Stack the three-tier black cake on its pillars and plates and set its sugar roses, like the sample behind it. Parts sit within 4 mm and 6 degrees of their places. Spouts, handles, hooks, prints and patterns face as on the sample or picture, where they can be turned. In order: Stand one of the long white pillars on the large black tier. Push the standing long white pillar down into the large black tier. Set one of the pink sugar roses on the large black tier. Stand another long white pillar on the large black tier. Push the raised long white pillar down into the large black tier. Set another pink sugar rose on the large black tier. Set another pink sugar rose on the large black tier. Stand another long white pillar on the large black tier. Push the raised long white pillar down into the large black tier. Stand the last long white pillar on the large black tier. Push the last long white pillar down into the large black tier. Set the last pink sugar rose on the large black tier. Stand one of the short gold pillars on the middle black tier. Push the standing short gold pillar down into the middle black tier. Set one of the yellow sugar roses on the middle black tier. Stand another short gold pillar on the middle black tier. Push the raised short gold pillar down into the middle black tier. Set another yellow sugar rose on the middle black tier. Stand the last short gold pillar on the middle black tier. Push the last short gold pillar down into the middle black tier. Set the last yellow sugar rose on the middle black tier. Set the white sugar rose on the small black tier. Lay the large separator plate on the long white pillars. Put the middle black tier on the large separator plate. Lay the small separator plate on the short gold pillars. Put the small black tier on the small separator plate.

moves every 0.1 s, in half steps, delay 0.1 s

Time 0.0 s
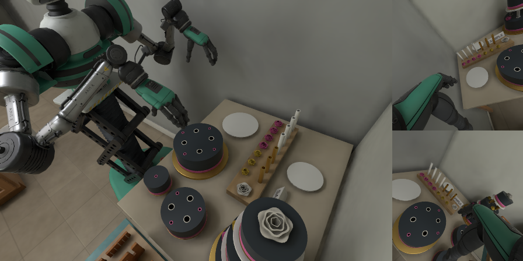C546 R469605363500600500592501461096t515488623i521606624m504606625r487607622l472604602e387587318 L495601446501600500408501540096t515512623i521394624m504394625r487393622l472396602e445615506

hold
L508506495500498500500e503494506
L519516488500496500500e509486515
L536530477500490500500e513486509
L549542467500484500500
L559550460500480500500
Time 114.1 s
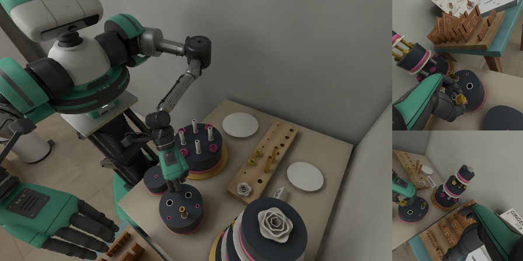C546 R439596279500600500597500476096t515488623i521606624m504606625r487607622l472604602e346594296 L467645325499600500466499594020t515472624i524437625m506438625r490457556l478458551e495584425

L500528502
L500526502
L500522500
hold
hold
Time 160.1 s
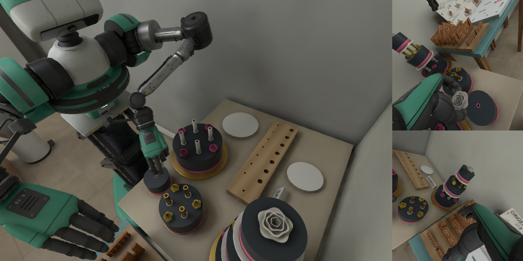C546 R439595279500600500597500476096t515488623i521606624m504606625r487607622l472604602e346594296 L450639341500600499462501593041t515483624i524427625m506427625r490457556l478458551e496566426

L492528503
hold
hold
hold
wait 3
L500510500498500502500t502484497i499508498m499508498
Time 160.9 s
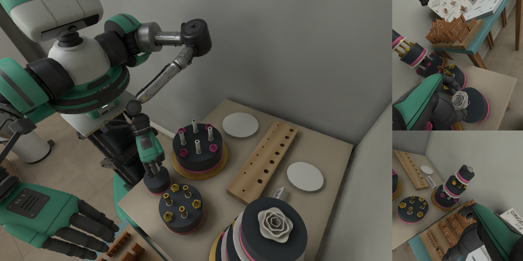C546 R439596279500600500597500476096t515488623i521606624m504606625r487607622l472604602e346594296 L447645342500600500462500593041t515483624i524427625m506427625r490457556l478458551e495569423

L498520498496500504500
L500524500
L500524500
L500526500
L498530500e497516494
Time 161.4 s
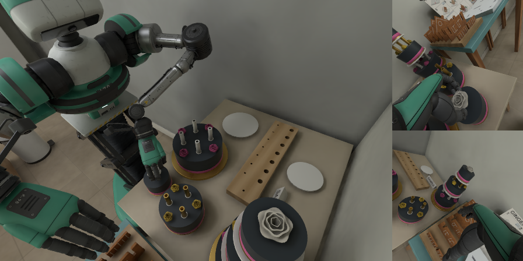C546 R439595279500600500597500476096t515488623i521606624m504606625r487607622l472604602e346594296 L447649341498600498462501593040t515483624i524428625m506427625r490457556l478458551e495573424

L500528500e497512494
L500524502e498512496
L500516502e498508496
hold
hold
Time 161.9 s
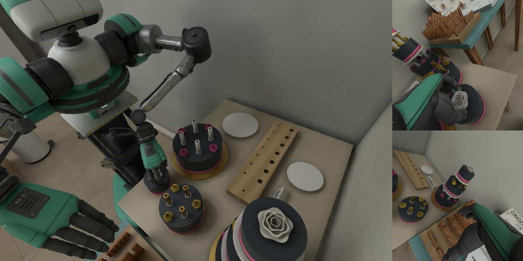C546 R439595279500600500597500476096t515488623i521606624m504606625r487607622l472604602e346594296 L446654341498600498462501593040t516483624i524428625m506427625r490457556l478458551e495576422

Lt500483498i499508499
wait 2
L500502500t500492498i500504499m500504499
L500500500t500500499i500500499m500501500
L500496500t500501500i500499500m500499500
L500492502t500501500i500498500m500498500
L500486502t500501500i500498500m500497500
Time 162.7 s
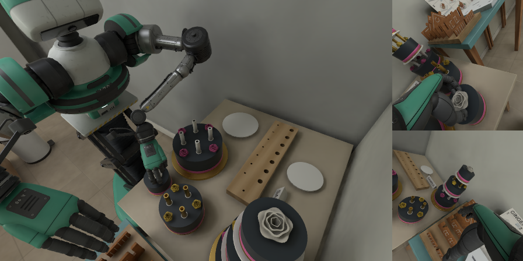C546 R439596279500600500597500476096t515488623i521606624m504606625r487607622l472604602e346594296 L447654341498600498462501593043t515485624i524427625m506427625r490457556l478458551e495575422

L500480500t500502500i500497500m500497500
L500472500t500505500i500492500m500493500r500501504l501502502
L500466504t500504500l500501503
L500458522t500502500m500495500r500502507l501502506
L498452542l500500504e511466535
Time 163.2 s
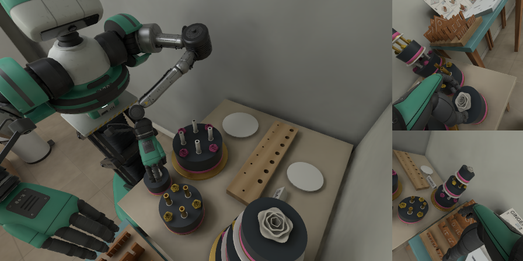C546 R439595279500600500597500476096t515488623i521606624m504606625r487607622l472604602e346594296 L447649342498600498462501593055t515489624i524419625m506419625r490458559l478459553e496573424

L498450568r500500503l500500502e515464555
L498454583r500500502l500500502e519468571
L499464574m501500500r500500502e514478565
L499476552e506484544
L498488526l500500501
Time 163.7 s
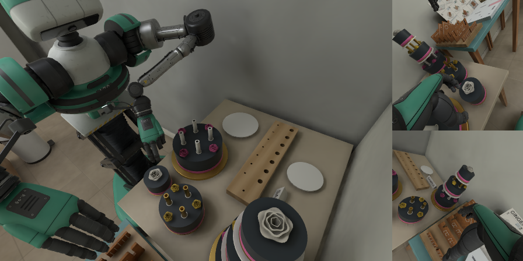C546 R439595279500600500597500476096t515488623i521606624m504606625r487607622l472604602e346594296 L446637357498600497462502593057t515489624i524417625m506418625r490459564l478460558e499565437

Lr500501501
L500498500500500500500
Ll501501501
hold
hold
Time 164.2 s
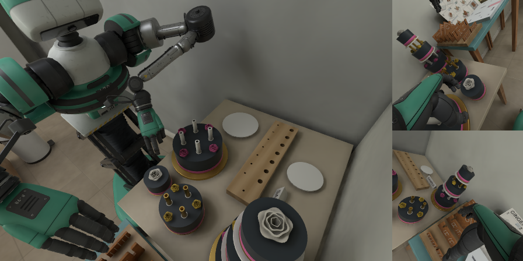C546 R439596279500600500597500476096t515488623i521606624m504606625r487607622l472604602e346594296 L446636361498600497462502593057t515489624i524417625m507418625r490460566l478460559e500564440

B499499507
B498497519
B496494534
B494491547
B493489558
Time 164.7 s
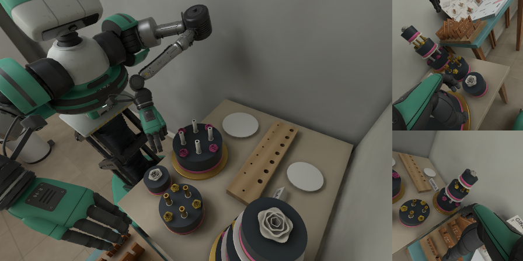C546 R446596283500600500598500483096t515488623i521606624m504606625r487607622l472604602e351594294 L448636364498600497456502590057t515489624i524417625m507418625r490460566l479461559e497564446

B492488567
B492487574
B491486579
B491485581
L498500500 B491485579
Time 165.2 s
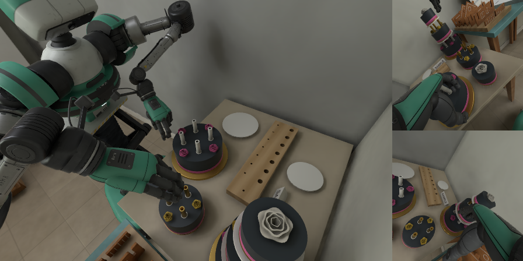C546 R470596300500600500600500508096t515488623i521606624m504606625r487607622l472604602e374594287 L452636379499600497435502576057t515489624i524417625m507418625r490460566l479461559e480564469

B491486575
B492488568
B493490559
B495491548
B496494535
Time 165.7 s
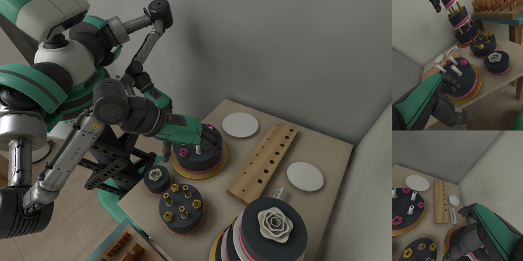C546 R488595321500600500595500532096t515488623i521606624m504606625r487607622l472604602e400594286 L452636394500600497419502558057t515489624i524417625m507418625r490460566l479461559e456564489

B497496521
hold
hold
hold
hold
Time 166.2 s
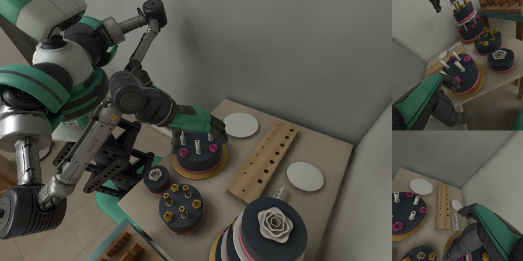C546 R492595326500600500593500537096t515488623i521606624m504606625r487607622l472604602e407594287 L451636397500600497416502554057t515489624i524417625m507418625r490460566l479461559e449564493

hold
hold
L513510515497502494500
L529522531495502488500
L547536550492504479500
L556544559489506471500
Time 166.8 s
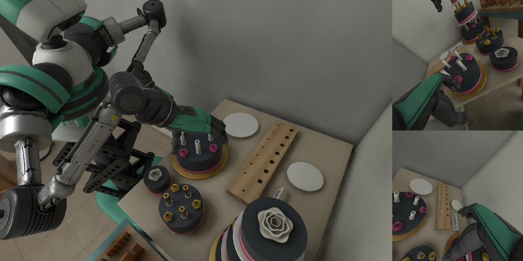C546 R492596326500600500593500536096t515488623i521606624m504606625r487607622l472604602e407594287 L454638400504600495417506555057t515489624i524417625m507418625r490460566l479461559e447566497

L556548565489508467500e445544575
L554546563489508465500e440546570
L552544559487508463500e434554564
L552544557487508463500e429562557
L552544557487508463500
